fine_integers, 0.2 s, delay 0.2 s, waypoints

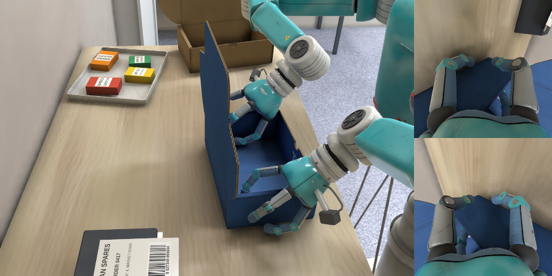R 485 -146 37, 73 -1 -69, -45 75 -49, 44, tips 0 -29 123, 29 0 123, 0 29 123, -29 0 123. L 497 92 35, 72 -7 -69, 55 67 51, 52, tips 0 29 123, 28 0 123, 0 -37 123, -36 0 123. Base. Camera 698 552 573, -18 -77 -61, -97 23 0
48461,-14564,3724,-8321,22093,-3731,4391,0,-2871,12329,2872,0,12295,0,2859,12276,-2891,0,12323,49679,9176,3497,9940,21340,3321,5202,0,2877,12289,2805,0,12258,0,-3664,12261,-3570,0,12273,0,0,0

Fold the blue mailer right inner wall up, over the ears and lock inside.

48235,-14345,6111,-8752,23643,-3730,5521,0,-3454,12330,3440,0,12298,0,3428,12279,-3434,0,12323,49347,9163,5751,10490,22654,2997,5593,0,3485,12340,3447,0,12306,0,-3439,12361,-3380,0,12342,3,-4,6
